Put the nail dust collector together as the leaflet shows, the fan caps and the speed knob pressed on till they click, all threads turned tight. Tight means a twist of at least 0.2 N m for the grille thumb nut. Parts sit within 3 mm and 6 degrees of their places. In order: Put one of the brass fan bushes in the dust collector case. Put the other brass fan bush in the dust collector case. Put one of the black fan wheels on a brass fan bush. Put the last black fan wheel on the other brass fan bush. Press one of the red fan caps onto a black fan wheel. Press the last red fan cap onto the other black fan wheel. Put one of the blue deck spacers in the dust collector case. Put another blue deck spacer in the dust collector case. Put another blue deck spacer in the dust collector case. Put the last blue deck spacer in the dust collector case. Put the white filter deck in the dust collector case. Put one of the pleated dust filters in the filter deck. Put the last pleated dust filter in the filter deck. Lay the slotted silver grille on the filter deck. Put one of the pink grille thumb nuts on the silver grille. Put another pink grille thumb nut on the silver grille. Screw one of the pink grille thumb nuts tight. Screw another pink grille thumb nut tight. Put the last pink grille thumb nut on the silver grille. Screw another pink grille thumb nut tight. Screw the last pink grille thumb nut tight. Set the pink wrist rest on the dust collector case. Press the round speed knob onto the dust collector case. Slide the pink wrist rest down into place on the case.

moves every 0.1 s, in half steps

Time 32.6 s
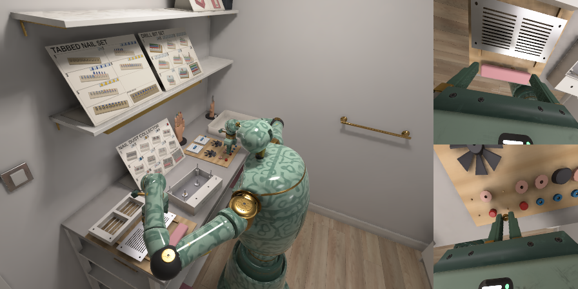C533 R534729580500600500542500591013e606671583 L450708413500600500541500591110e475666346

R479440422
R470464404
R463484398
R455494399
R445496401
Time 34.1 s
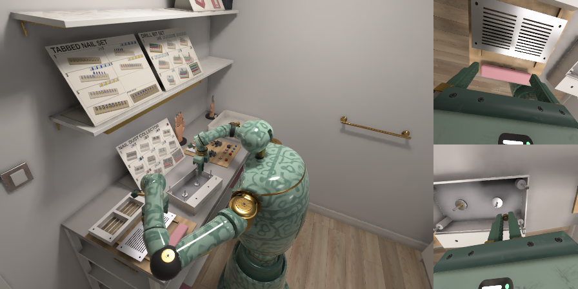C533 R489721513501600500540499592013e533679568 L450708412500600500541500591110e475666346

R477520475e478522477
R493516492e494516491
Re502510499
R501502502
hold
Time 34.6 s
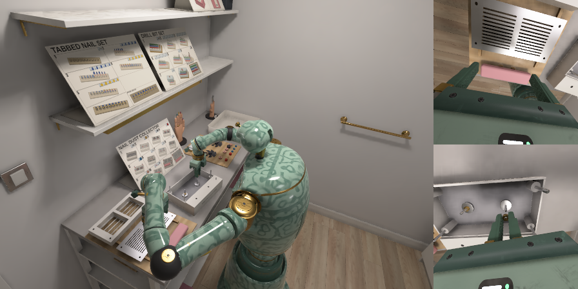C533 R485725509500600500540500592013e531682565 L450708412500600500541500591110e475666346

hold
R501510502
R498522501
R498526501
R500522500
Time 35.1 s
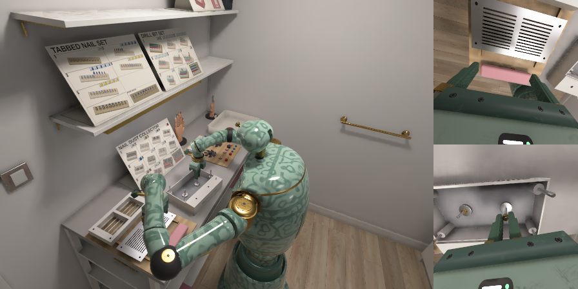C533 R485729510500600500540500592013e531685565 L450708412500600500541500591110e475666346

R502520499
R502518499
R500526500
R500536500
R500536500e506534493
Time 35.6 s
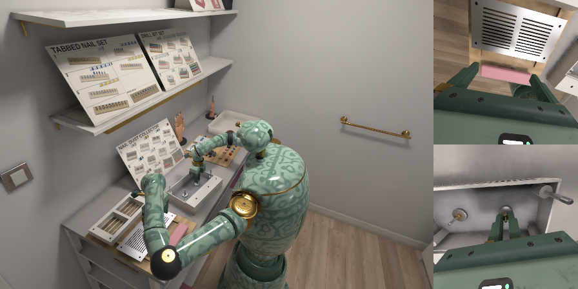C533 R485737510500600500540500592013e532690564 L450708412500600500541500591110e475666346

R500530500
R500518500
hold
hold
hold
R500500500500500500510
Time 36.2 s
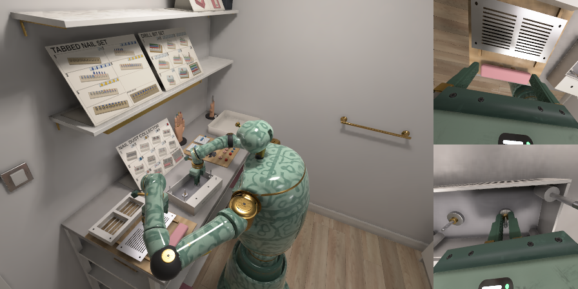C533 R485740510500600500540500592013e533694563 L450708412500600500541500591110e475666346

hold
hold
hold
R502490499
R502474499
